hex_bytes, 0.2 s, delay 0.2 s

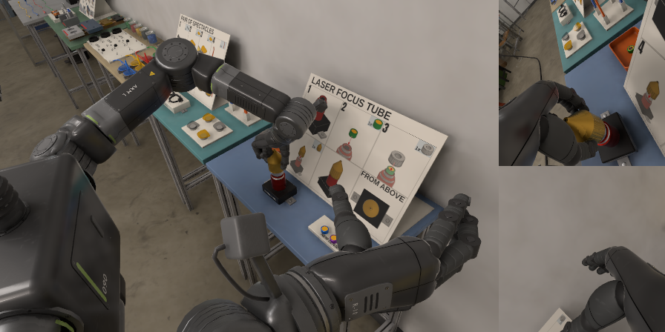R 111 285 242, 36 18 92, 93 -6 -35, 96, tips 15 -12 123, 21 106 124, 4 106 125, -13 107 122, -28 104 102. L -18 633 718, 0 100 0, 65 0 -76, 39, tips 15 -19 124, 24 -73 126, 7 -73 125, -10 -43 56, -22 -42 51. Base. Camera 756, -10 66 74, 99 14 0

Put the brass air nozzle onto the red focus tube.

8008008008008008000008008008008008008008008008008008008008008008007FC80283D800800800BFF800800800800800800800800800800800800800800800800800800
